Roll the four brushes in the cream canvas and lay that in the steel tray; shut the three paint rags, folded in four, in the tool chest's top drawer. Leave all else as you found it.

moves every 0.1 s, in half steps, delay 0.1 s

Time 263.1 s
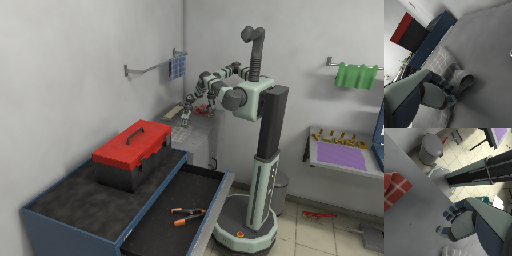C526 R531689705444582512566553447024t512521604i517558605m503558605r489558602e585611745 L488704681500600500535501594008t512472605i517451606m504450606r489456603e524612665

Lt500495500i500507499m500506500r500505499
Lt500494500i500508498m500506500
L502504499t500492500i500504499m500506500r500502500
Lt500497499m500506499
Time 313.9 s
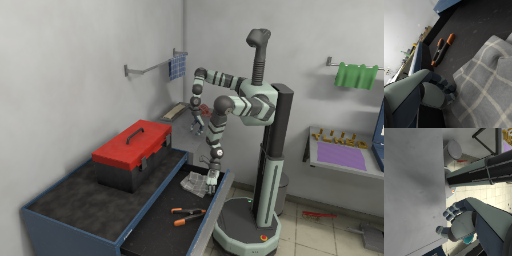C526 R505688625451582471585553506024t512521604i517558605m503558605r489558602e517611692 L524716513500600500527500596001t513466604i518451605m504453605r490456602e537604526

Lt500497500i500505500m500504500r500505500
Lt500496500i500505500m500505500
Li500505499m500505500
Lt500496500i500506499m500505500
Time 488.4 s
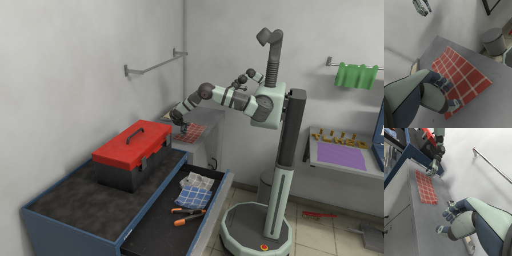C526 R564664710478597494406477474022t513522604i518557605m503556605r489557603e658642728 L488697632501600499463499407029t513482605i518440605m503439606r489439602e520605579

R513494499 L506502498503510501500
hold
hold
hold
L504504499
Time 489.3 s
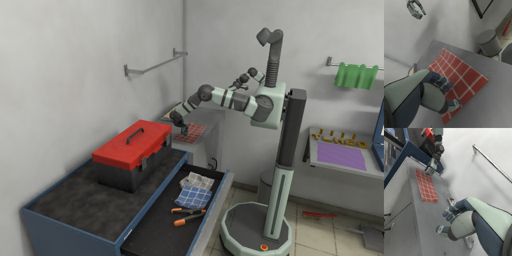C526 R566664710480598495405479476022t513522604i518557605m503556605r489557603e659643727 L489700633500600500457500410029t513482605i518440605m503439606r489439602e520609580

L502516499
L502512499
L503510497
L503508497
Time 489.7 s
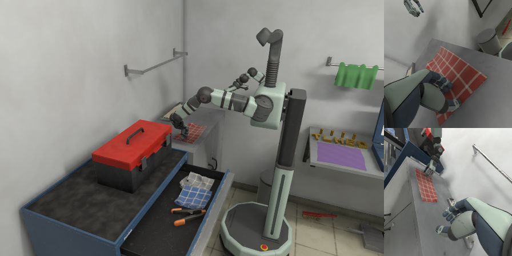C526 R566664710480598495405479476022t513522604i518557605m503556605r489557603e659643727 L489703633500600500457500410029t513482605i518440605m503439606r489439602e519612581

L501504497
hold
hold
hold
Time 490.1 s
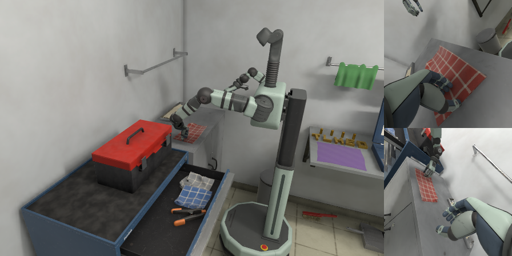C526 R566664710480598495405479476022t513522604i518557605m503556605r489557603e659643727 L489704633500600500457500410029t513482605i518440605m503440605r489439602e519612581

Lt500495500i500503500m500504500r500503500
Lt500493500i500505500m500506500r500504500
Lr500504500
Lt500494500i500505500m500506500r500504500
Lt500494500i500505500m500506500r500504500
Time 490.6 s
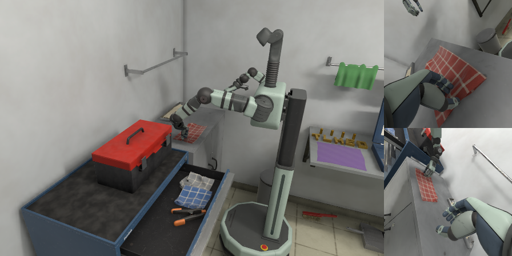C526 R566664710480598495405479476022t513522604i518557605m503556605r489557603e659643727 L489704633500600500457500410020t513477605i518444605m503445606r489443602e519612581

Lt500494500i500505500m500506500r500504500
L503504497t500493499i500505500m500506499r500504500
Lt500493499i500505500m500506499r500504500
Lt500493500i500505500m500506500r500504500
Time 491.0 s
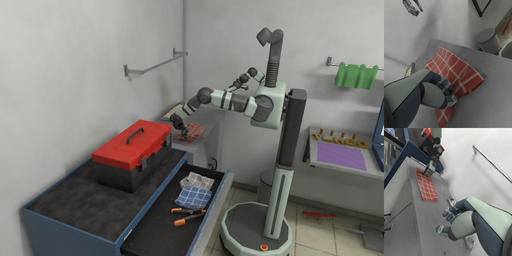C526 R566664710480598495405479476022t513522604i518557605m503556605r489557603e659643727 L489704633500600500457500410008t512472605i518450605m503452605r489448602e519612581

Lt500494500i500506500m500505500r500505500
Lt500499500i500506500m501506500r500505500
Lt500500499i500506499m501507499r500505500
Li500507498r500505500
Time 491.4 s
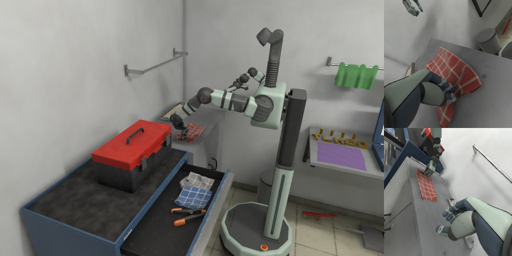C526 R566664710480598495405479476022t513522604i518557605m503556605r489557603e659643727 L489704633500600500457500410001t512470606i518455606m503457606r489454602e519612581

Lt501490497i499504498m500502498r500507500
Lt501481494i499507497m500503497
Lt502474490i498510495m500505496
Lt502474489i498512494
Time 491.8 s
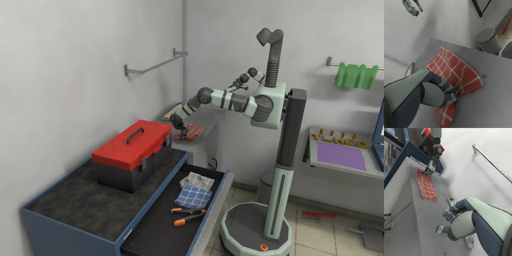C526 R566664710480598495405479476022t513522604i518557605m503556605r489557603e659643727 L489704633500600500457500410000t513469605i518457605m503458605r489461602e519612581

hold
hold
hold
hold
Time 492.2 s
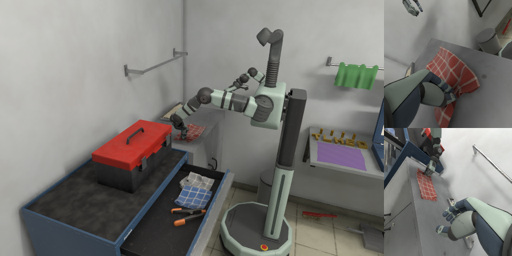C526 R566664710480598495405479476022t513522604i518557605m503556605r489557603e659643727 L489704633500600500457500410000t511468605i514456605m502458605r489462602e519612581

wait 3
L501500497
L501496497
L502490499
L503482501
L505476502
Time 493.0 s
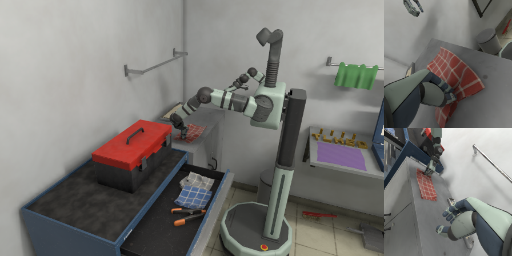C526 R566664710480598495405479476022t513522604i518557605m503556605r489557603e659643727 L489702633500600500457500410000t511468605i514456605m502458605r489462602e520611581

L506474504
L506472504
L506470504
L506468504
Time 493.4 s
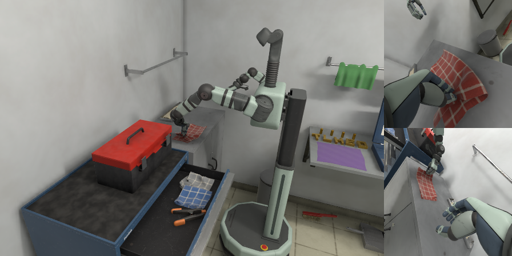C526 R566664710480598495405479476022t513522604i518557605m503556605r489557603e659643727 L490697634500600500457500410000t511468605i514456605m502458605r489462602e520607581

L506470504
L506474504
L503482503
L502490499
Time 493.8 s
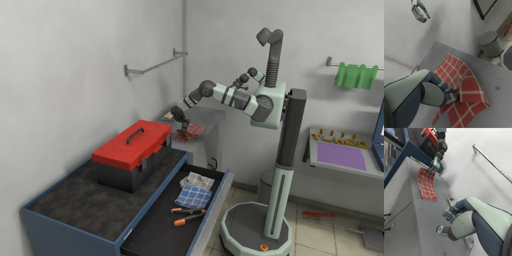C526 R566664710480598495405479476022t513522604i518557605m503556605r489557603e659643727 L491691636500600500457500410000t511468605i514456605m502458605r489462602e522602581

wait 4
L501500497
hold
hold
hold
L500506496
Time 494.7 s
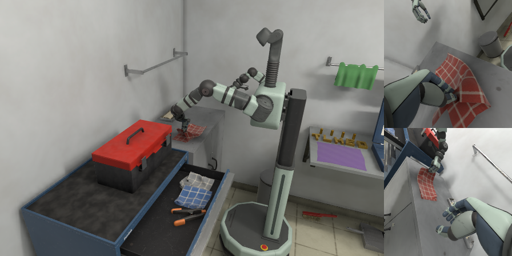C526 R566664710480598495405479476022t513522604i518557605m503556605r489557603e659643727 L491691636500600500457500410000t511468605i514456605m502458605r489462602e522602581

L500512494
L497520493
L497524493
L498528494
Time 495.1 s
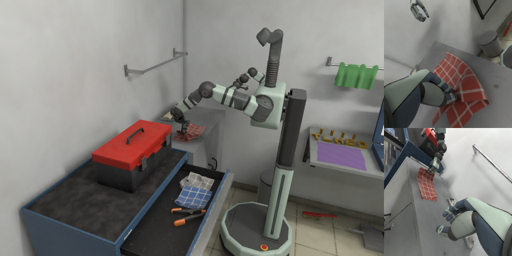C526 R566664710480598495405479476022t513522604i518557605m503556605r489557603e659643727 L490694635500600500457500410000t511468605i514456605m502458605r489462602e521604581

L500524494
L500520496
L500516496
L500516496
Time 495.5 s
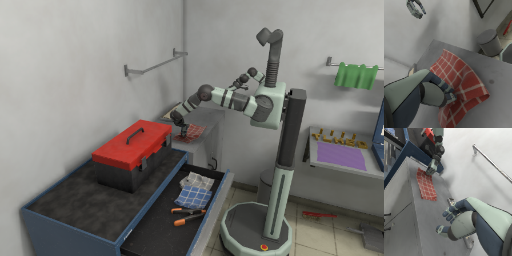C526 R566664710480598495405479476022t513522604i518557605m503556605r489557603e659643727 L490700635500600500457500410000t511468605i514456605m502458605r489462602e520608582

L500514496
L501510497
L503508497
hold
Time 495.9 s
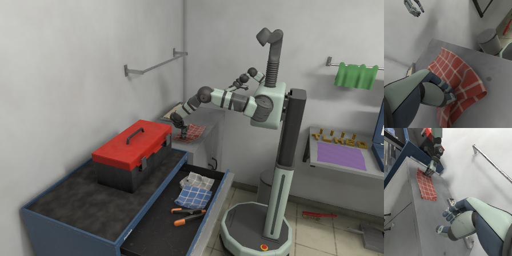C526 R566664710480598495405479476022t513522604i518557605m503556605r489557603e659643727 L490703634500600500457500410000t511468605i514456605m502458605r489462602e520611582

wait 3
Lt504477491i502513495m501506497r500499500
L501498497t503489495i503504498m501497499r499492501
Lt502507500i504489501m501489500r499480502
Lt502518500i502480500m500479500r499479501
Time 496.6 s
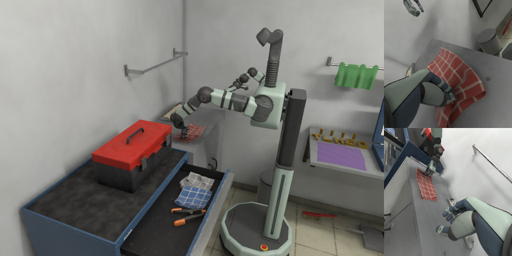C526 R566664710480598495405479476022t513522604i518557605m503556605r489557603e659643727 L490703634500600500457500410000t511467604i515455605m503456605r489457603e520611582

Lt501521500i502480499m501481500r500482500
Lt500514500i501488499r502490498
Lt500505500m500496500
Lm500499500r501498499
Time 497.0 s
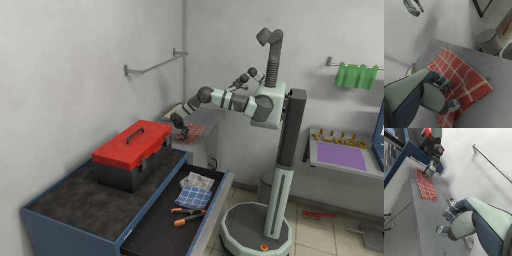C526 R566664710480598495405479476022t513522604i518557605m503556605r489557603e659643727 L490703634500600500457500410036t513485604i518436605m504436605r488437603e520611582

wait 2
L501498497
L500498496
hold
L500496496
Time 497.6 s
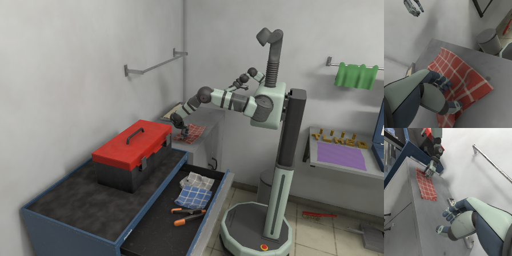C526 R566664710480598495405479476022t513522604i518557605m503556605r489557603e659643727 L489703634500600500457500410038t513486605i518435605m504435605r490435602e520611582

hold
hold
L502498495
hold
L500498496
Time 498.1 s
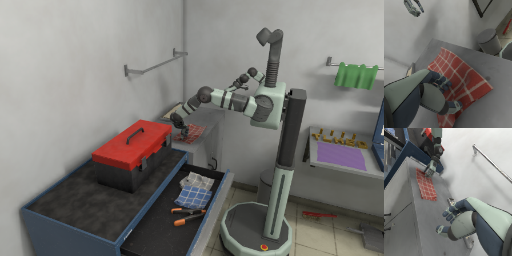C526 R566664710480598495405479476022t513522604i518557605m503556605r489557603e659643727 L489702634500600500457500410038t513486605i518435605m504435605r490435602e520611581

L500498496
L500496496
hold
L500496496
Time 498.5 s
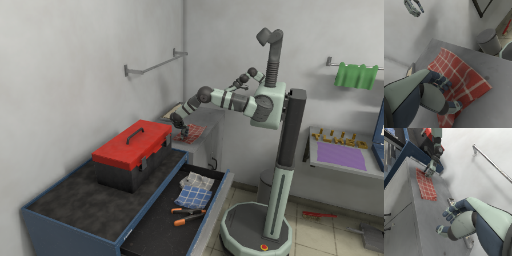C526 R566664710480598495405479476022t513522604i518557605m503556605r489557603e659643727 L489702633500600500457500410038t513486605i518435605m504435605r490435602e520611581

L500494494
L500492494
L502492493
L501492491
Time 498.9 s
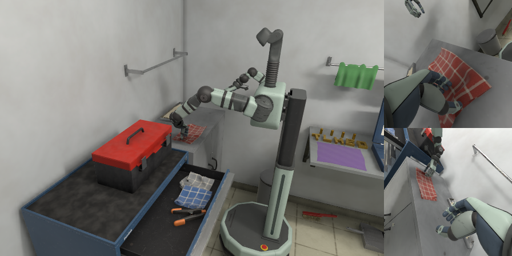C526 R566664710480598495405479476022t513522604i518557605m503556605r489557603e659643727 L489701633500600500457500410038t513486605i518435605m504435605r490435602e520610581

L499492492
L500492494
L500496496
hold
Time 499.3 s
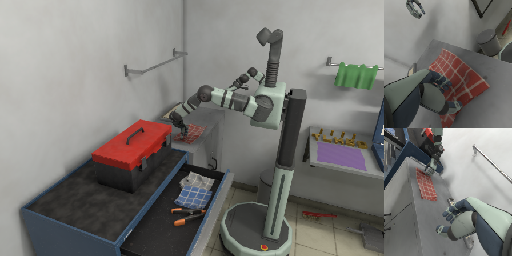C526 R566664710480598495405479476022t513522604i518557605m503556605r489557603e659643727 L489700632500600500457500410038t513486605i518435605m504435605r490435602e520609580

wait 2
L501500497t500497499i500502500m500502500r500502500
L500502496t500496499i500501500m500501500
L502504493t500490499i500504500m500502500
L501504491t500500501i500502500
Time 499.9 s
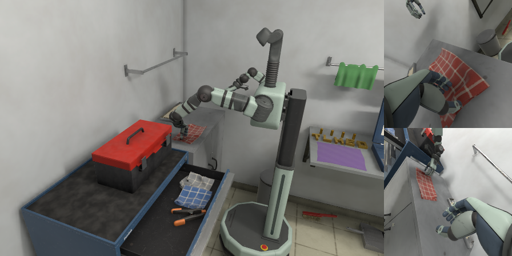C526 R566664710480598495405479476022t513522604i518557605m503556605r489557603e659643727 L488700631500600500457500410034t513483604i518436605m504436605r490437602e519609580

L501504491t500495500i500503500m500502500
L499504492t500504500i500500501m500501500
L500506494
L500506494i500499500
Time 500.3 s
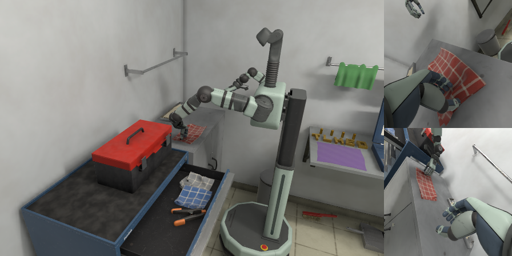C526 R566664710480598495405479476022t513522604i518557605m503556605r489557603e659643727 L488701630500600500457500410030t513481604i518439605m504438605r490437602e519610579

L500506494
L502508495
L503508497
L501508497
